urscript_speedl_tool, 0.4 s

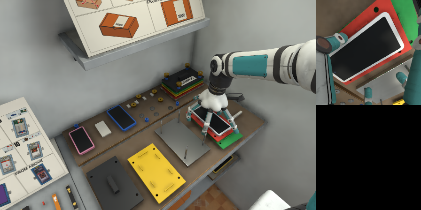R 194 582 502, -6 100 -4, -82 -7 -56, 127, tips 0 -72 146, 113 -36 129, 42 58 147, -42 58 147, -113 -37 129. Base. Camera 648, -1 70 71, 100 1 0

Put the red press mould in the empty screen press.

speedl(in_tool([0.000, -0.034, -0.019, 0.05, 0.00, 0.00]), a=5)
rq_move(50)
set_thumb([0.000, 0.000, 0.000])
set_index([0.000, 0.000, 0.000])
set_middle([0.000, 0.000, 0.000])
set_ring([0.000, 0.000, 0.000])
set_little([0.000, 0.000, 0.000])
set_base([0.000, 0.000, 0.000])
